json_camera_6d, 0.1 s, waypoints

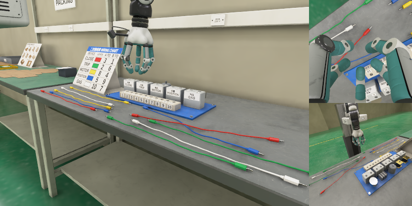R -67 -127 757, -10 95 30, 56 -20 80, 41, tips 0 -31 146, 26 -8 146, 16 22 147, -16 22 147, -26 -8 146. Camera 302, 2 -96 -29
{"arm": {"position": [-0.067, -0.127, 0.757], "rotation": [-0.821, -0.248, 0.515, 0.563, -0.198, 0.802], "gripper": 0.041, "thumb": [0.000, -0.031, 0.146], "index": [0.026, -0.008, 0.146], "middle": [0.016, 0.022, 0.147], "ring": [-0.016, 0.022, 0.147], "little": [-0.026, -0.008, 0.146]}}

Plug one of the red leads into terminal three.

{"arm": {"position": [-0.067, -0.105, 0.769], "rotation": [-0.662, -0.292, 0.690, 0.743, -0.132, 0.656], "gripper": 0.040, "thumb": [0.000, -0.029, 0.146], "index": [0.026, -0.008, 0.147], "middle": [0.017, 0.022, 0.147], "ring": [-0.017, 0.022, 0.147], "little": [-0.026, -0.008, 0.147]}}
